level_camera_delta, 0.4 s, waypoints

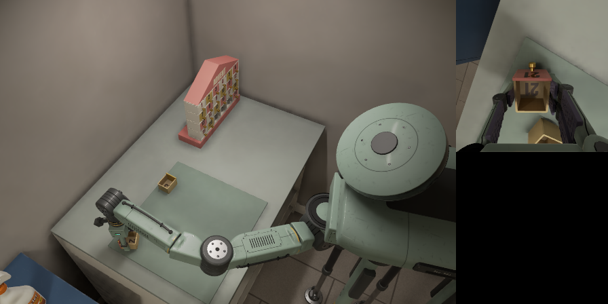R -373 1220 623, 0 100 0, 1 0 100, 49. Base. Camera 1255, -1 76 65, 100 1 0

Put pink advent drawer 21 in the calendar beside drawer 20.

R500491500500452500491 B500500500
